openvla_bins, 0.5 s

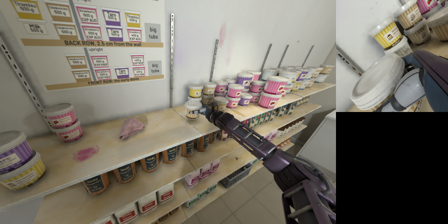R 149 -17 654, -84 -5 54, 52 -40 76, 80, tips 12 -9 103, 17 86 105, 3 82 106, -11 81 102, -23 80 90. Base. Head -11 28. Camera 1688, 0 -88 -47

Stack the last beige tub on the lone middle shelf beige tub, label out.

128 128 128 128 128 128 207 128 128 128 128 128 128 128 128 128 128 128 128 128 128 128 165 82 128 128 128
